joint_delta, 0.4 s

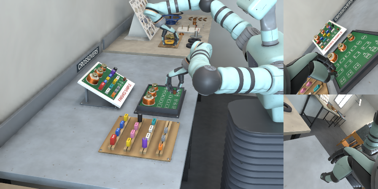R joints 132 76 -135 68 -114 152 -62, 472 -469 994, 0 0 -100, -100 0 0, 39, tips 12 13 105, 18 65 105, 3 65 105. L joints 101 53 -69 129 97 -109 123, 461 49 944, 0 1 -100, -99 17 0, 5, tips 14 -31 104, 20 -47 105, 6 -49 106. Torso joints 158. Base. Camera 541 1414 1538, 4 -91 -41, -100 -5 1

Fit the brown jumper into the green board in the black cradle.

Rt500500500i500500500m500501500 L595295444376519474609495t500491497i499502499m499508496 B500500500
